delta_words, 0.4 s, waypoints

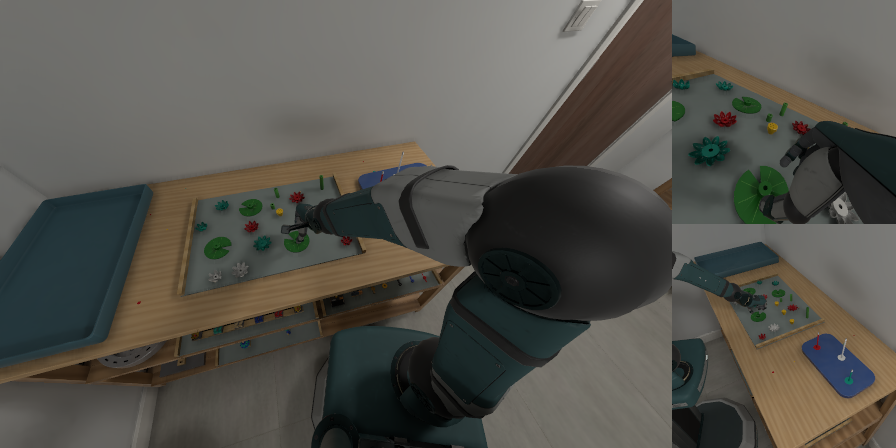R -115 555 392, -34 94 -7, -19 0 98, 27, tips 15 18 124, 15 76 125, 6 44 75. Camera 615, 0 80 61, 100 0 0

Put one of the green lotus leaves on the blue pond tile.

R right 2 down 6 away 1 cw 1 tipleft 1 open 1t500500500i500500500m500500500
